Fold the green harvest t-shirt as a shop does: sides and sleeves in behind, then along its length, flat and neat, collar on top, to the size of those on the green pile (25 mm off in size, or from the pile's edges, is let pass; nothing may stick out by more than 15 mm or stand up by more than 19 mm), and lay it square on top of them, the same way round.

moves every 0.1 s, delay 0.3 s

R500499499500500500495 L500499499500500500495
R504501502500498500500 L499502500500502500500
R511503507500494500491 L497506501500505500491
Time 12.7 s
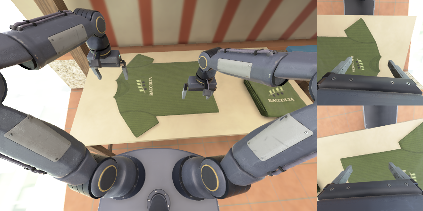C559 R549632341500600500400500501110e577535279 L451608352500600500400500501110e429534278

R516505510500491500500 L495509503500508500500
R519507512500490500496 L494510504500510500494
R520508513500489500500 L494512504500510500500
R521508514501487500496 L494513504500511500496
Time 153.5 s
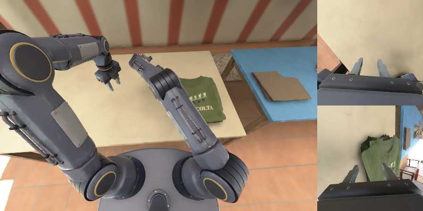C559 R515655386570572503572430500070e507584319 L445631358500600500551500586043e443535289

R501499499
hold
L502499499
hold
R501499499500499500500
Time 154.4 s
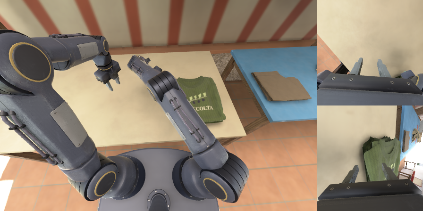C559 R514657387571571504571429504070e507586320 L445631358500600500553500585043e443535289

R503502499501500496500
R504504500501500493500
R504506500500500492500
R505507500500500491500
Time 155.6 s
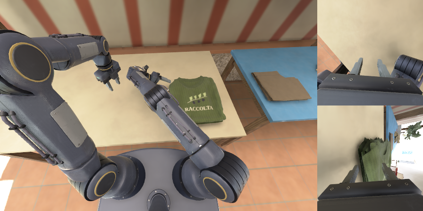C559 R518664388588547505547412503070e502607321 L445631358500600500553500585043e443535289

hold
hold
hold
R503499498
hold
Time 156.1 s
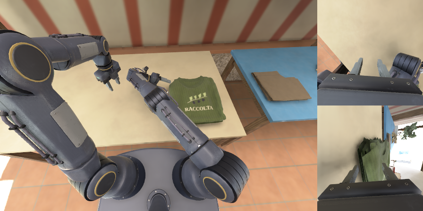C559 R518664388589545505545411503070e502609321 L445631358500600500553500585043e443535289

hold
hold
R502500499
R504502499
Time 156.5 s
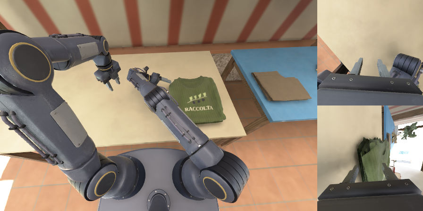C559 R518664388589545505545411503070e502608321 L445631358500600500553500585043e443535289

R506502499
R506502499
R506502499
R506502499
R506502499
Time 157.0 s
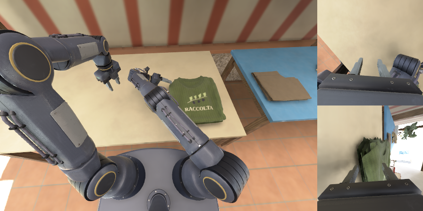C559 R520665388589545505545411503070e502608321 L445631358500600500553500585043e443535289

R506502499
R506502499
R506501500501500501500
R506502500
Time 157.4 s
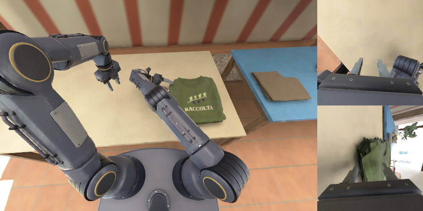C559 R522667388589545505545411503070e503607322 L445631358500600500553500585043e443535289

R506502499
R505502499
hold
hold
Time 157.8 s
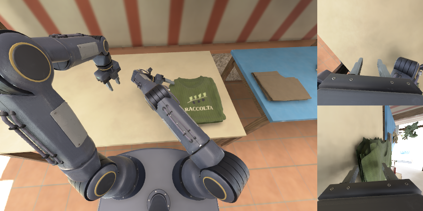C559 R524668388589546505546411502070e503606322 L445631358500600500553500585043e443535289

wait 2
R503500499
R505501499
R505501499
R504500499
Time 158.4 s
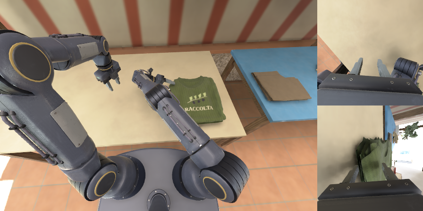C559 R525668388589546505546411502070e503605322 L445631358500600500553500585043e443535289

R502500499
hold
hold
hold
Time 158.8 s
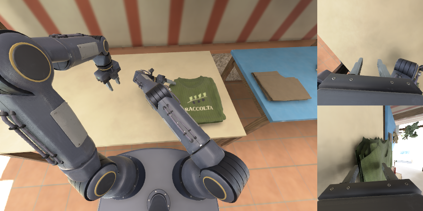C559 R526669388589546505546411502070e504605322 L445631358500600500553500585043e443535289

R501498499500500500488
R502498499500500500476
R502498499
R502498499500500500471
R502497499
R503497499500500500490
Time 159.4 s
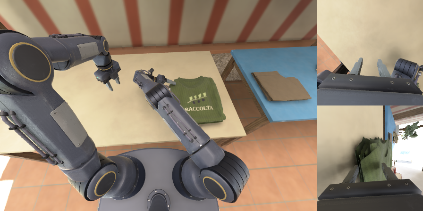C559 R527669388589546505546411502056e504605322 L445631358500600500553500585043e443535289

R503498499500500500490
R504499499500500500490
R504499499500500500490
R503498499500500500493
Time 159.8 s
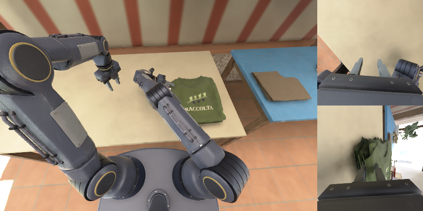C559 R527668388589546505546411502024e504604322 L445631358500600500553500585043e443535289

R502499499500500500493
R501499499
hold
hold
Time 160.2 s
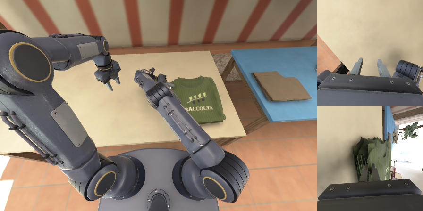C559 R528667388589546505545411503006e504603322 L445631358500600500553500585043e443535289

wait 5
R501494497501500503500 L503500500
R501488496501500506500 L504500502500501500500
R501485496501500508500e502472495 L506499503500502500500
R502485495500501509500e503473495 L507499504501503500500
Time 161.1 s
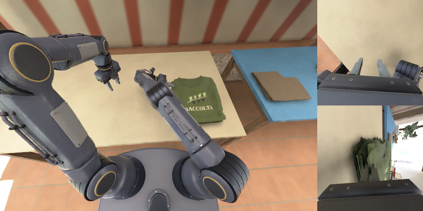C559 R528667388588547505547412502006e504601322 L445631358500600500553500585043e443535289

R502484494500501509500e507471495 L508500506501503500500
R502483494501501509500 L509500507500503500500
R502482493501501510500 L510500508500504500500
R503482492500501511500 L511500508500504500500
